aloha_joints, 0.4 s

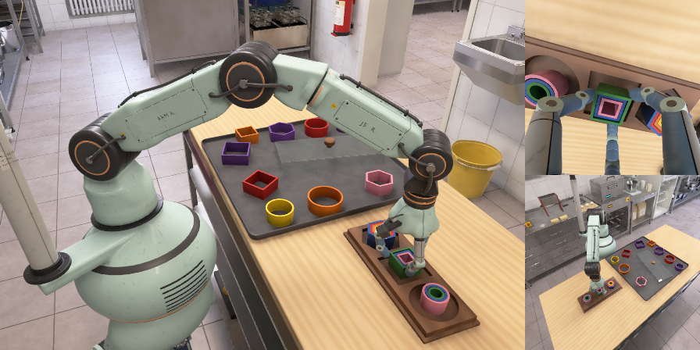R joints 149 62 62 4 64 -110, -588 -330 48, 1 1 -100, 74 -67 0, 55, tips 0 -35 146, 31 18 146, -31 17 146. Torso joints 272. Base. Camera -838 340 705, 58 -59 -56, -72 -70 -1
[2.609, 1.079, 1.080, 0.069, 1.117, -1.913, 0.39, 0.000, -0.035, 0.146, 0.031, 0.018, 0.146, -0.031, 0.017, 0.146, 0.272, 0.000, 0.000, 0.000]

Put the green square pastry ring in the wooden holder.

[2.609, 1.082, 1.084, 0.070, 1.109, -1.913, 0.47, 0.000, -0.042, 0.147, 0.037, 0.021, 0.146, -0.036, 0.021, 0.147, 0.272, 0.000, 0.000, 0.000]
